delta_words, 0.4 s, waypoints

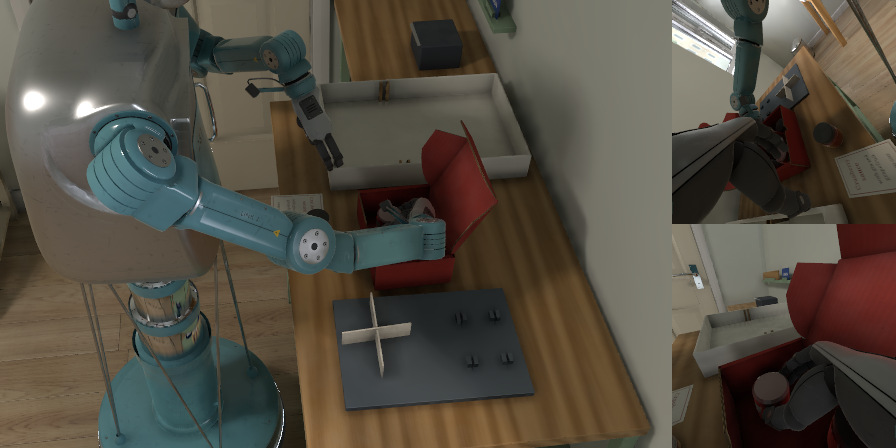R 135 1211 1142, -53 73 44, 66 2 75, 47, tips 16 19 125, 22 80 126, 4 81 126. L -15 1099 1227, 19 97 17, -49 -5 87, 64, tips 15 -7 124, 21 -86 125, 4 -86 125. Base. Camera 2049, 1 73 68, 100 -1 0

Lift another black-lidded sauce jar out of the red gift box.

R right 2 near 1 tipaway 0 open 6t500497500i500504500m500503500 L right 0 open 1t500500500i500500500m500500500 B500500500
